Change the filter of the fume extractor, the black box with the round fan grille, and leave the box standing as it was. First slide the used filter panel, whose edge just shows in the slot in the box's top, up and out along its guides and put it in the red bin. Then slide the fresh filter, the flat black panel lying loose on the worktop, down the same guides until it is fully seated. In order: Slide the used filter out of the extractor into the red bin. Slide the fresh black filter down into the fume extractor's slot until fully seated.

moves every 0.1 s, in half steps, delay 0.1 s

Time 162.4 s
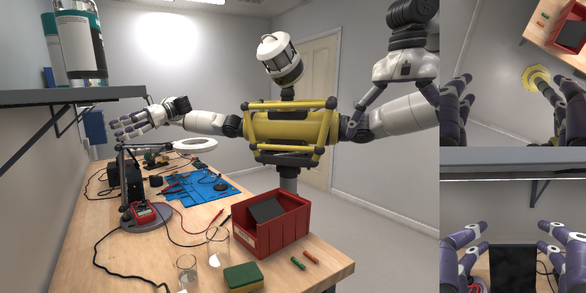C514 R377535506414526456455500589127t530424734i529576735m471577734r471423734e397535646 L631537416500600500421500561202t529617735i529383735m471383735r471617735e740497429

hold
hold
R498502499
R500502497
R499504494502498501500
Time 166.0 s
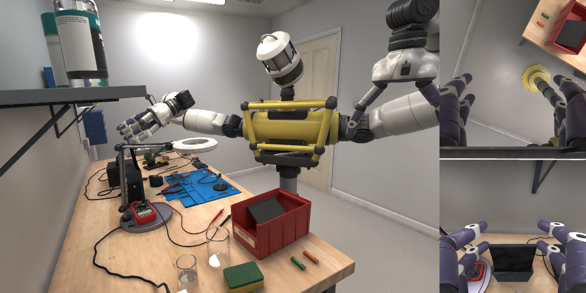C514 R385541509419542458453499588127t530424734i529576735m471577734r471423734e397531645 L631537416500600500421500561202t529617735i529383735m471383735r471617735e740497429

R506510502502500494500
R507516504502500494500
R509522505504500493500
R509528505505500491500
R506532502506500489500
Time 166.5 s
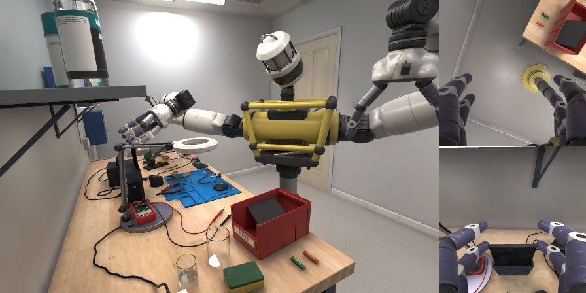C514 R387545510422547459453500588127t530424734i529576735m471577734r471423734e397531645 L631537416500600500421500561202t529617735i529383735m471383735r471617735e740497429

R503538503506500489500
R502542501505500491500
R500546500505500491500
R498548499505500491500
R498550499506500489500
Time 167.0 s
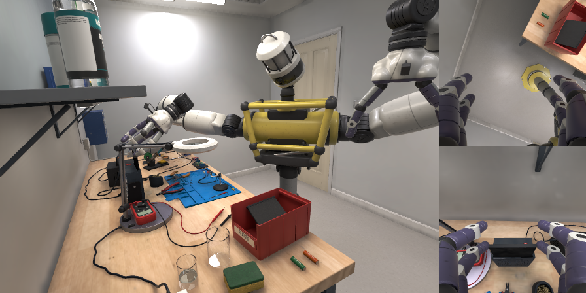C514 R388555510425554461453499588127t530424734i529576735m471577734r471423734e397533645 L631537416500600500421500561202t529617735i529383735m471383735r471617735e740497429

R497548500505500491500
R497546500505500491500
R498536499504500493500
R498528499502498494500e503502505
R500520500
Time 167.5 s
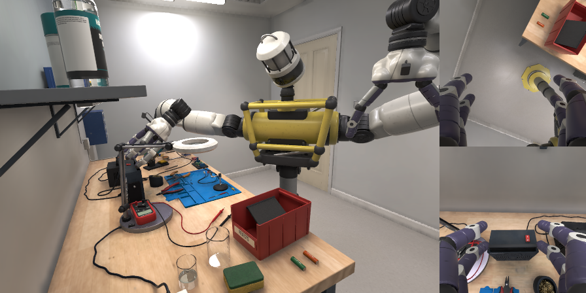C514 R388569510430561464454499589127t530424734i529576735m471577734r471423734e396536645 L631537416500600500421500561202t529617735i529383735m471383735r471617735e740497429

R499514502501500498500
R500510500
R500506500501500498500
hold
R500500500
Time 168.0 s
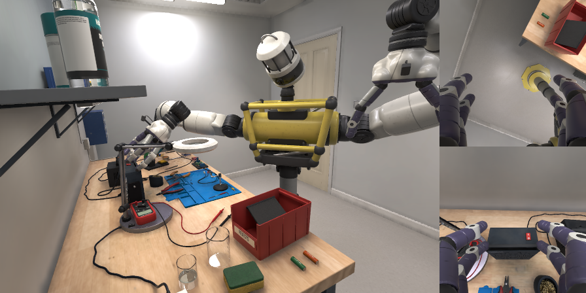C514 R388572510430562464454499589127t530424734i529576735m471577734r471423734e397536646 L631537416500600500421500561202t529617735i529383735m471383735r471617735e740497429

hold
hold
Rt500494500i500506500m500454495r500546495
Rt500492500i500508500m500457496r500543496
Rm500459497r500542497
Rm500460498r500541498
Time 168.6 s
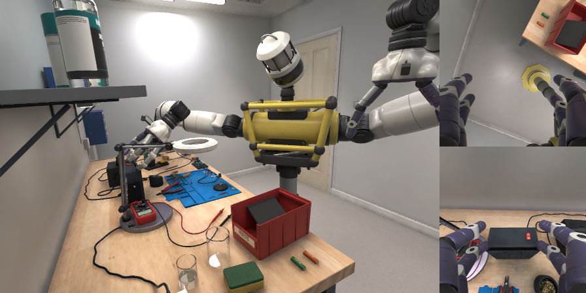C514 R387572510431563464454499589137t530418734i529581735m471577734r471423734e397536646 L631537416500600500421500561202t529617735i529383735m471383735r471617735e740497429

Rm500461498r500540498
Rm500462498r500538498
Rm500463498r500536498
Rm500464498r500535498
Rm500466498r500534498
Rm500467498r500532498
Rm500468498r500531498
Rm500470499r500530499
Rm500471499r500528499
Rm500472499r500527499
Rm500473499r500526499
Rm500475499r500524499
Rm500476499r500523499
Rm500477499r500522499
Rm500478499r500520499
Rm500480499r500519499
Rm500481500r500518500
Rm500482499r500517500
Rm500484499r500515500
Rm500485500r500514500
Rm500486500r500513500
Rm500487500r500512500
Rm500488500r500511500
Rm500490500r500510500
Rm500491500r500508500
Rm500492500r500507500
Rm500493500r500506500
Rm500494500r500505500
Rm500496500r500505500
Rm500497500r500504500
Rm500498500r500503500
Rm500499500r500502500
Rm500499501r500501500
Rm500500501r500499500
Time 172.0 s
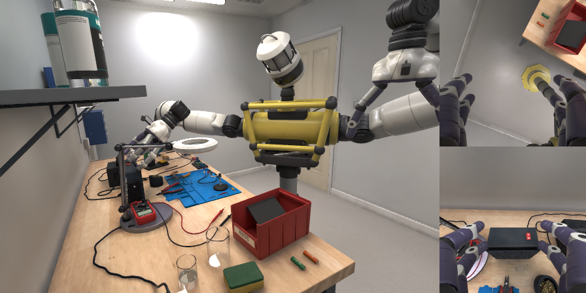C514 R388572510431563464454499589142t530416734i529584735m471580735r471421735e397536646 L631537416500600500421500561202t529617735i529383735m471383735r471617735e740497429

Rm500501500
Rm500501500r500498500
Rm500502500r500497500
Rm500503499r500497500
Rr500497500
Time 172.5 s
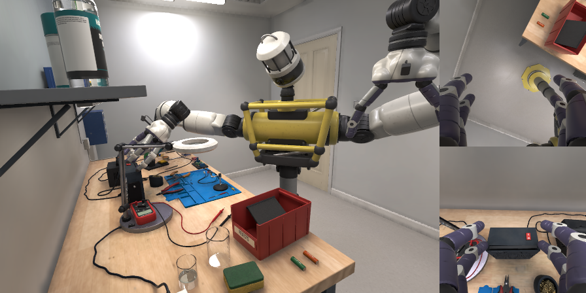C514 R388572510431563464453499589142t530416734i529584735m471582735r471418735e397536646 L631537416500600500421500561202t529617735i529383735m471383735r471617735e740497429

hold
Rm500501500
R500496500
R500492500
R500490500
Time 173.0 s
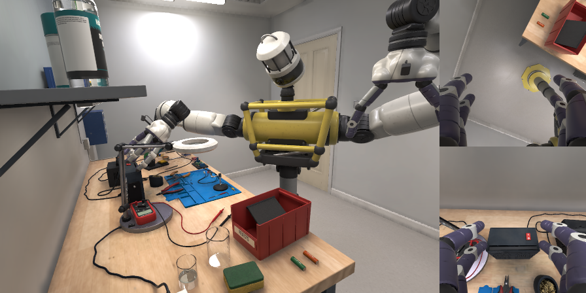C514 R388571510431563464453499589142t530416734i529584735m471584734r471416735e397536646 L631537416500600500421500561202t529617735i529383735m471383735r471617735e740497429

R500490500
R500494500
hold
hold
hold
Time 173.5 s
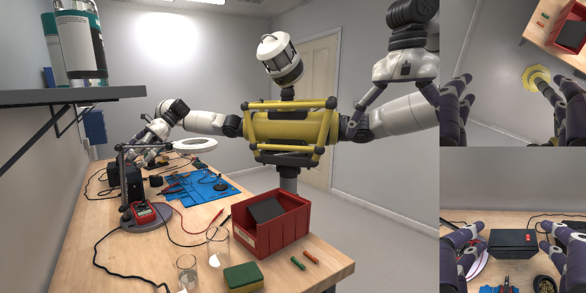C514 R388570510431563464453499589142t530416734i529584735m471584734r471416735e397536646 L631537416500600500421500561202t529617735i529383735m471383735r471617735e740497429

hold
hold
hold
hold
hold
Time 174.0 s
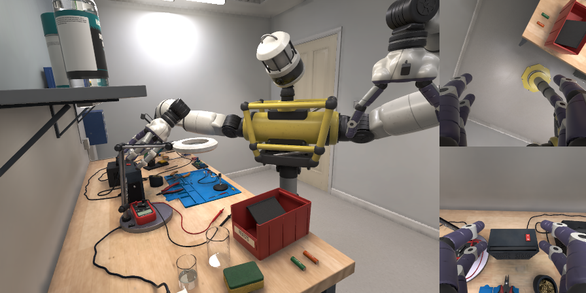C514 R388570510431563464453499589142t530416734i529584735m471584734r471416735e397536646 L631537416500600500421500561202t529617735i529383735m471383735r471617735e740497429

Rt500509500i500492500m500491500r500508500
Rt500513500i500488500m500488500r500511500
Ri500488500m500488500r500511500
Rt500505500i500495500m500495500r500504500
Rt500503500i500495500m500495500r500505500
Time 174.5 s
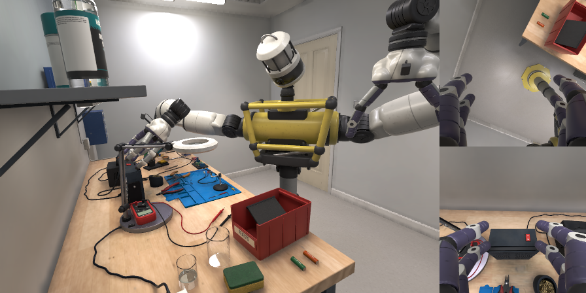C514 R388570510431563464453499589118t530428734i529572735m471572734r471427735e397536646 L631537416500600500421500561202t529617735i529383735m471383735r471617735e740497429

Rt500497500i500499500m500499500r500500499
Rt500499500i500492500m500492500r500508500
Rt500501500i500499500m500499500r500501500
Rt500506500i500495500m500494500r500506500
Rt500501500i500501500m500501500r500501500
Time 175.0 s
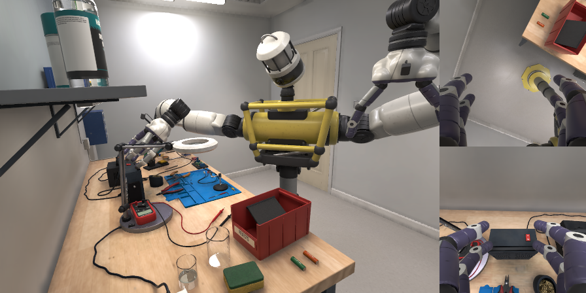C514 R388570510431563464453499589112t530429734i529567735m471567734r471432735e397536646 L631537416500600500421500561202t529617735i529383735m471383735r471617735e740497429

Rt500502500r500499500
Rr500498500
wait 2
R500502500
R500506500
R500508500
R499506502
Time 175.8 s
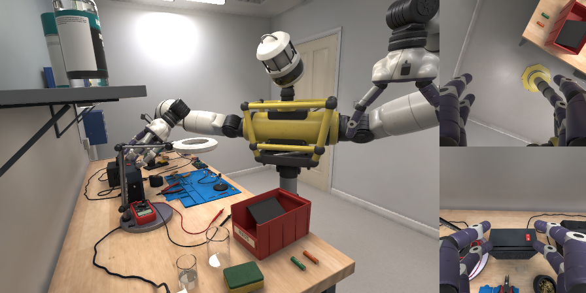C514 R388570510431563464454499589109t530432734i529567735m471567734r471432734e397536646 L631537416500600500421500561202t529617735i529383735m471383735r471617735e740497429

R499504502
R500504500
R498504499
hold
hold
R500498500t500498500i500503500m500503500r500498500
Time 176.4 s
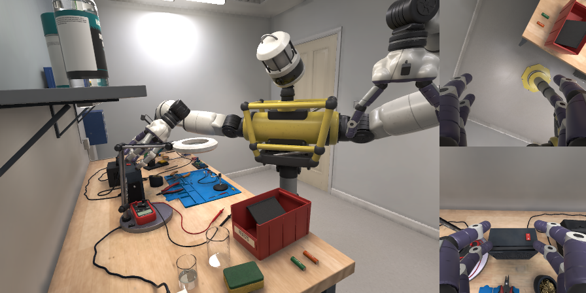C514 R387571510431563464454500589109t530432734i529567735m471568734r471432734e397537646 L631537416500600500421500561202t529617735i529383735m471383735r471617735e740497429

R502492501t500486500i500515500m500517500r500484500
R507480504501500498500t500480500i500520500m500523500r500475500
R513468506t500485500m500516500r500482500
R521454509504500495500m500505500r500494500
R530448514506500489500r500501500
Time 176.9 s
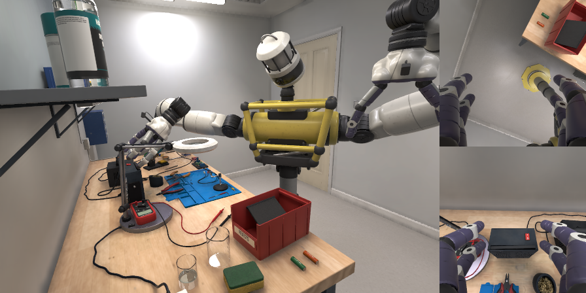C514 R389567511431563464453500588146t530414734i529586735m471588735r471410735e397535646 L631537416500600500421500561202t529617735i529383735m471383735r471617735e740497429

R537442518509500486500r500502500
R540442520510500485500e504452485
R534452518509502486500e505454491
R525464513507502488500
R514480509
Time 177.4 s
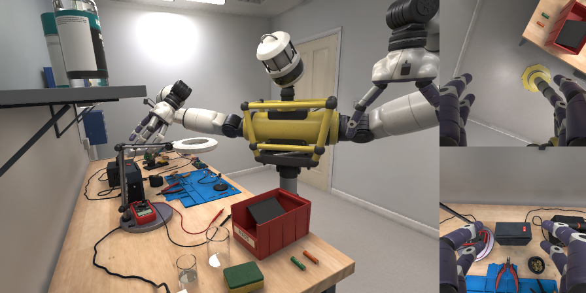C514 R399553516439573468452499588149t530412735i529587735m471588735r471412735e398526644 L631537416500600500421500561202t529617735i529383735m471383735r471617735e740497429

R506492502
R500498500501502498500
hold
R500500500500500500500
hold
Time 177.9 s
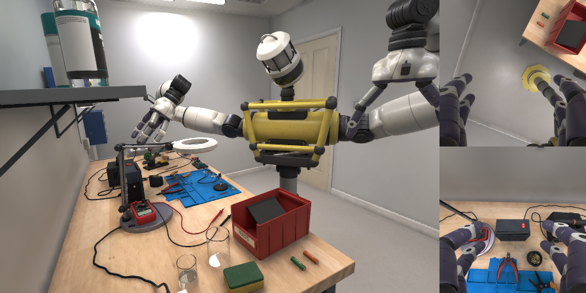C514 R401551517442576470453499588149t530412734i529587735m471588735r471412735e398523642 L631537416500600500421500561202t529617735i529383735m471383735r471617735e740497429

hold
hold
hold
hold
hold
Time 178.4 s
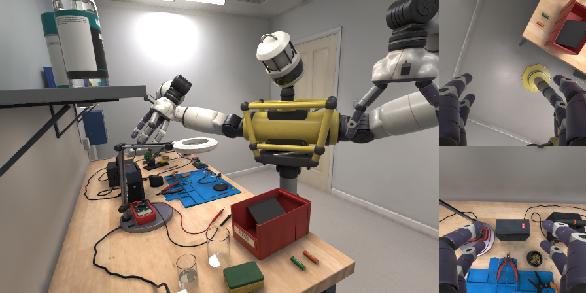C514 R401551517442575470453499588149t530412735i529587735m471588735r471412735e398523642 L631537416500600500421500561202t529617735i529383735m471383735r471617735e740497429

hold
hold
hold
hold
hold
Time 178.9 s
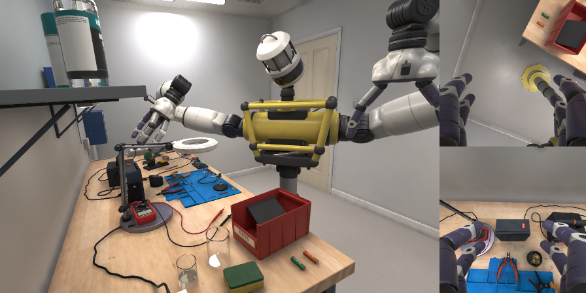C514 R401551517442575470453499588149t530412735i529587735m471588735r471412735e398523642 L631537416500600500421500561202t529617735i529383735m471383735r471617735e740497429

hold
hold
hold
hold
hold
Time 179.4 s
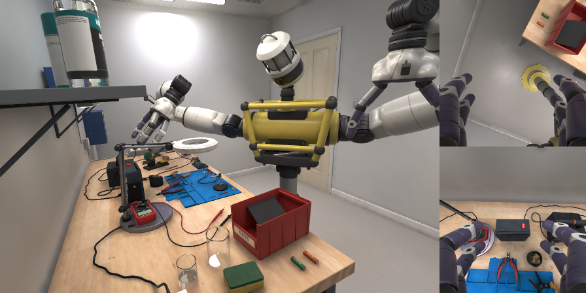C514 R401551517442575470453499588149t530412734i529587735m471588735r471412735e398523642 L631537416500600500421500561202t529617735i529383735m471383735r471617735e740497429

done
